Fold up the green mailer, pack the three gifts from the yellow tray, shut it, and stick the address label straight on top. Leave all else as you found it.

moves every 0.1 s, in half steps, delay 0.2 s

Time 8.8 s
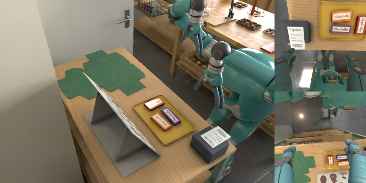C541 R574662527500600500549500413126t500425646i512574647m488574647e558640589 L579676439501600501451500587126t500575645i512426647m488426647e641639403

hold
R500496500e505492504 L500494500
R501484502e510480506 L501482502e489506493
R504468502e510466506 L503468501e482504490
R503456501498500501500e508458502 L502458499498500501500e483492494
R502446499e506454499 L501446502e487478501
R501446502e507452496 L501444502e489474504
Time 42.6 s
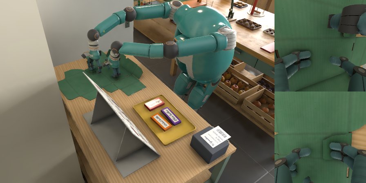C541 R434721548497597475437518576045t500469630i512530631m488532630e488654614 L461724550478593529445464575044t500531630i512470631m488470630e544661513

hold
Rm500497502
Rm500497502
hold
R499504498
R494484506496500498500m500498502 L502522503
R487462513495500496500 L502514503
R478448522 L502502503
R478446527497500499500m500501500 L505488501503496501500
R480446528498500501500 L520458486500480500500i500500499
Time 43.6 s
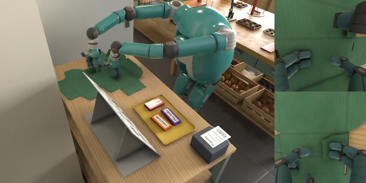C541 R433717550499596474437520576043t500469630i512530631m488528631e488653616 L461724550479593529445464575044t500531630i512470631m488470631e544661513

R485450525500502500500m500502499 L534430471496462498500i500501499m500495502
R505464520503518494500 L543420463495452496500m500508497
R526482517506536483500 L546428468497450495500i500501499m500511495
R535490516505546481500 L547450477498450497500i500501499m500510495
R535494516503548482500 L548470488501450497500
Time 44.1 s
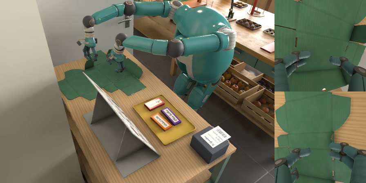C541 R430703556499596473442521579044t500469630i512530631m488529631e487646620 L467710545474594521428466561049t500531630i512469631m488460636e549649500

R534496515501548486500 L548488495501448497500
R531498514498550489500e502472550 L547496498501448497500m500501499
R529500513495552496500 L548502499500448500500
R526502513495552499500 L548502499500448500500
R526504513494550501500 L549504501502448499500
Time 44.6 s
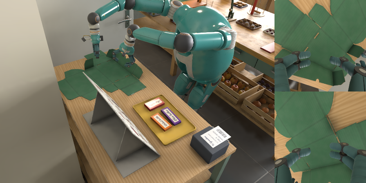C541 R439700560501597474485526595044t500469630i512530631m488530631e487639632 L480702542469595507408469522044t500531630i512470631m488469631e556637491

R526504513492550502500 L548502499502448499500
R525502511492552502500 L548504499502448499500e506474506
R525502511494552501500 L548504502500448500500
R525506511494550501500 L547506500500448500500
R525518511494550501500 L545512501502450499500
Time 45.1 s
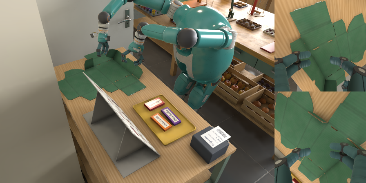C541 R446700564487594470530533590044t500469630i512530631m488530631e489632645 L493702541469595492408468476044t500531630i512470631m488470631e559629490

R519540509494540501500 L532524500502462499500
R515562505496528500500 L518532499500478500500
R506568503499516498500 L506526499500490500500
R503554501500506500500
R500532500 L500502500
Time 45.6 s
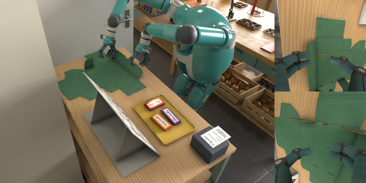C541 R451708566475593472561538570044t500469630i512530631m488530631e490630648 L503706541474595481424468444044t500531630i512470631m488470631e558628492

hold
hold
hold
hold
hold
R501502502
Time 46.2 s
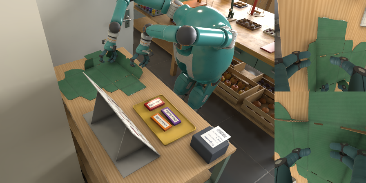C541 R451715566474593473563538568044t500469630i512530631m488530631e489633647 L503707541475595481424468443044t500531630i512470631m488470631e557629492

hold
hold
R500502500
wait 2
R502518496e498500489 L504518502500498500500
R505532492500498500500 L506534503
R503534494 L503542498
R500528500 L495538496
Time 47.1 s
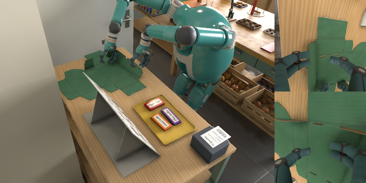C541 R452716566474593473563538568044t500469630i512530631m488530631e489633646 L503707541475595481424468443044t500531630i512470631m488470631e557629492

R500522500 L492536495
R500518500 L492530495
R500518500 L497524502m500500501
Ri500501501 L498514508500502500500
Rm500502502 L487504498500516500500m500499502
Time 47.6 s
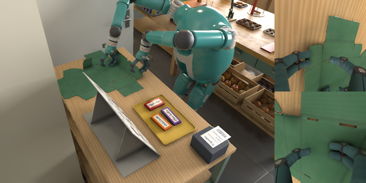C541 R452722565475593473562537569043t500469630i512529630m488529630e488635644 L504718540475595481425469442044t500531630i512470631m488470630e555635493

Ri500502502 L476500484500530500500e510496485
Rm500503502 L469500479499542498500
Ri500503502 L465500484499552498500
Rm500504503 L464500493500560500500
L463500501498564501500
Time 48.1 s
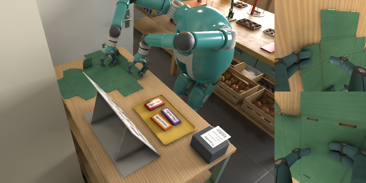C541 R452722565475593474562536569042t500469630i512528630m488528629e488636644 L500719539472595487414469458044t500531630i512470631m488470632e556636490

Ri500503502m500504503 L463500508498564501500m500500499
L462500515500566500500m500501499
Ri500504502m500505503 L463500520500566504500
L463498524502566511500
Ri500504503 L467502526504566511500
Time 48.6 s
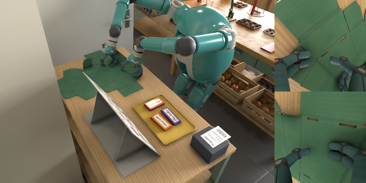C541 R452722565475593473562536569043t500469630i512529630m488528630e488636644 L490719540469595504406469512044t500531630i512470631m488470631e557640487

Rm500505504 L471502529506564510500
L477504532509562511500
Rm500505504 L484504532508558509500
L490506534507550508500
Ri500504503m500506504 L494504534506540506500
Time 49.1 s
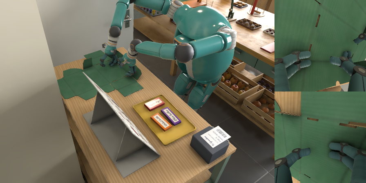C541 R452722565475593473562537569043t500469630i512529630m488529630e488635644 L482719549469591528432458561044t500531630i512470631m488470631e557649487

Ri500505502m500506503 L500504532504530502500
L505502527502522499500
L504500519500512500500
Rm500506503 L501500509
hold
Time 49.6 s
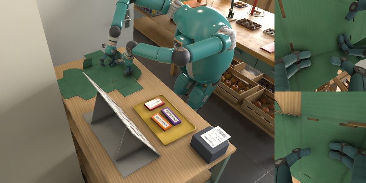C541 R452722565475593473562537569043t500469630i512529631m488529630e488635644 L482720558478588542458453578044t500531630i512470631m488470631e554656490

Rm500506503
Rm500507503
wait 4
L496502498
Rm500507504
hold
hold
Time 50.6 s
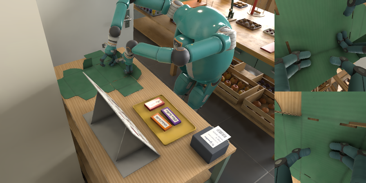C541 R452722565475593473562537569044t500469630i512530631m488530630e488635644 L482720559478588542459453578044t500531630i512470631m488470631e554656491

L499476498499496498500
L501450495499488498500
L508448486498472497500e511444484
L513462479497456495500
L513470474494450494500
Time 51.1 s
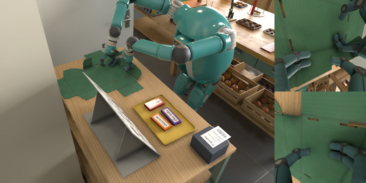C541 R452722565475593473562537569044t500469630i512530631m488530630e488635644 L482713558476589540454454576044t500531630i512470631m488470631e554653490

L513474474494448494500
L515480475494446494500
L516482476497446495500
L520488479497448495500
L524492481497448495500
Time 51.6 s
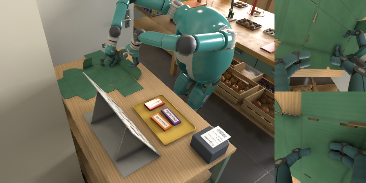C541 R452722565475593473562537569044t500469630i512530631m488530631e488636644 L486706551466592521422460548044t500531630i512470631m488470631e558638487

L527498487500446496500
Rm500508504 L528502488502446496500e503474510
L528504488502448496500e501474513
L529502490500448496500
L531504489500446496500
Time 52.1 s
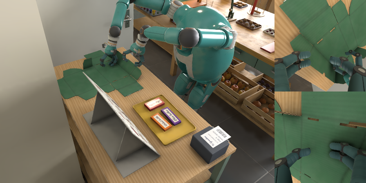C541 R452722565475593473562537569044t500469630i512530631m488530631e488636644 L494705546464593503407464505044t500531630i512470631m488470631e560629489

L529502490501446497500
L530504487502446496500
L528506488502450496500
L521518492501460497500
L513528495501474497500
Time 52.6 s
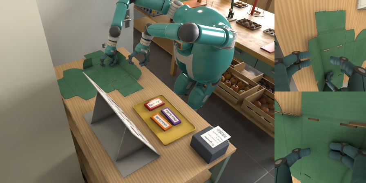C541 R452722565475593473562537569044t500469630i512530631m488530631e488636644 L502705543470595487415467459044t500531630i512470631m488470631e559625492

L505522497501488497500
hold
Ri500503502
L499502498500500500500
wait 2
R501524502 L501518502
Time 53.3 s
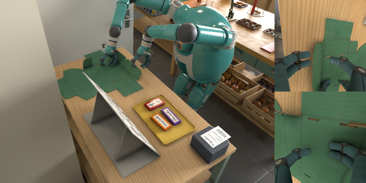C541 R452722565475593473562537569044t500469630i512530631m488530631e488636644 L506710542474595482422469445044t500531630i512470631m488470631e558626493

R501526502 L504536502e491512508
L500544500
R501526502 L490540494
L476538486
L466532481500502500500
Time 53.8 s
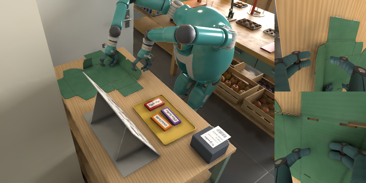C541 R452722565475593473562537569043t500469630i512529630m488529630e488636644 L506717542474595482422469445044t500531630i512470631m488470631e556628494

L467514480500516500500
Rm500509504 L471494482500530500500
L469484486500542500500
Ri500504503 L466484490499552498500
L463486496499560498500
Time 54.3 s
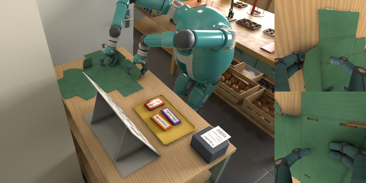C541 R452722565475593473562537569043t500469630i512529630m488529630e488636644 L499720538472595487415469458044t500531630i512470631m488470631e556633492

L461486500500564500500
Rm500510505 L461488509500566500500
Ri500505503 L463488517500566500500i500502500e497510499
L470490527500566504500
L474490534503566510500
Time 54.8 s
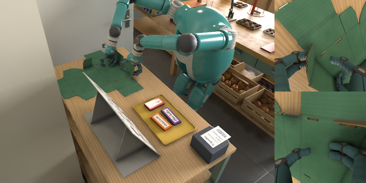C541 R452722565475593473562537569043t500469630i512529630m488529630e488636644 L489716539469595504406469511044t500531630i512469631m488470631e558636488

L479494540504566511500
L481498543507564512500i500499500
Rm500510505 L486506543508560509500i500499500
Rm500511505 L488512539510556508500m500503499
L491518536509548507500
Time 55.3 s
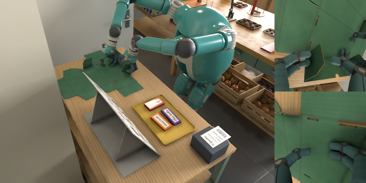C541 R452722565475593473562537569043t500469630i512530630m488529630e488636644 L484714549469591527431459560044t500531630i512471631m488468631e557642487

L493522532506540503500m500503499
L497522527504530502500
Ri500505503 L499522522501522502500
L498516513500512500500m500501501
L500510507m500500501
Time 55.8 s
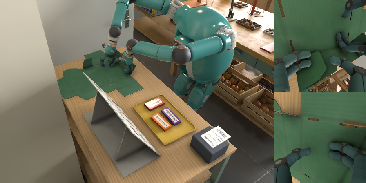C541 R452722565475593473562537569044t500469630i512530630m488529630e488636644 L482718558479588542460453578043t500531630i512470631m488471630e554653490

hold
Lm500499502
Rm500512505
Lm500498502
hold
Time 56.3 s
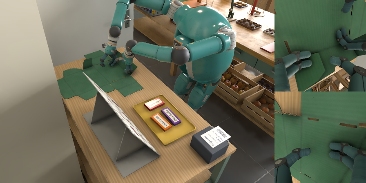C541 R452722565475593473562537569044t500469630i512530631m488529630e488636644 L483719560480588543463453580043t500531630i512470631m488472630e553655491

Lm500497502
hold
hold
Lm500497502
Lm500496502
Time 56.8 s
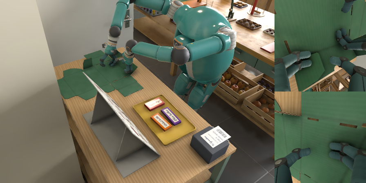C541 R452722565475593473562537569044t500469630i512530631m488529630e488636644 L483719560480588543463453580043t500531630i512470631m488472630e553655491

L501498490500496500500
L505486474500488500500m500496501
Ri500506503 L509474464497480499500
L518466471494474497500
Rm500512505 L521460481491474493500
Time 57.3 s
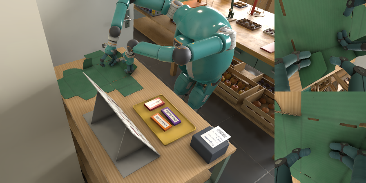C541 R452722565475593473562537569044t500469630i512530631m488529630e488636644 L484717556478588541458453578044t500531630i512470631m488469632e555653489

Ri500505503m500512505 L521450488491478493500m500501499
L520446491491484493500m500502499
L519450489491488493500m500502499e511448503
L503464473490494492500
L478484446489504490500
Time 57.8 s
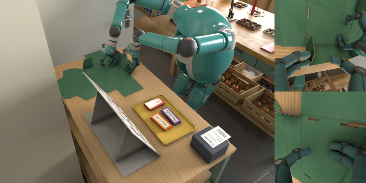C541 R452722565475593473562537569044t500469630i512530631m488530630e488636644 L490705552476592529441462571044t500531630i512470631m488469631e559640485

L459504427488510488500m500501500
L452510422487510489500
L450512423487504494500
L448516424488498495500
L445524423490492499500
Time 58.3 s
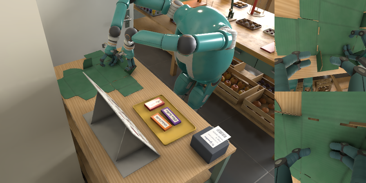C541 R452722565475593473562537569044t500469630i512530631m488530631e488635644 L483702535484597520441475577044t500531630i512470631m488470631e558638488

L445530426492488502500
L443536427493484504500
Ri500504502 L444536428492482507500
L451544441492484507500
L463556457494488506500
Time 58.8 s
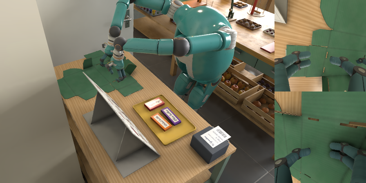C541 R452722565475593473562537569044t500469630i512530631m488530631e488635644 L468709515483598511434480573044t500531630i512470631m488470631e552645494

L477564476496492505500
L488558491499498505500
L495544499
L496528500
L497516502
